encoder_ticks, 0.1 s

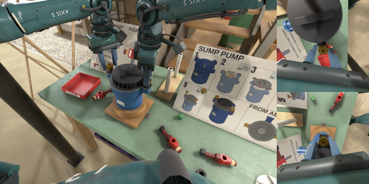R joints 121 -4 -122 75 -49 70 153, 469 56 221, 1 0 -100, -100 2 -1, 36. L joints 99 40 -93 84 -83 94 -89, 523 214 220, -1 0 -100, -72 69 1, 36. Torso joints 394. Base. Head 11 46. Camera 108 16 523, 68 14 -72, 20 -98 0
3424,2001,655,2896,1493,2848,3793,36,3172,2498,994,3006,1104,3120,1037,36,394,0,0,2048,2178,2568

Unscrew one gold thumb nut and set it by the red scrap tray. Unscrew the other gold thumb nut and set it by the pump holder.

3426,1994,640,2897,1505,2835,3867,0,3169,2500,989,3013,1097,3110,961,0,394,0,0,2048,2178,2568
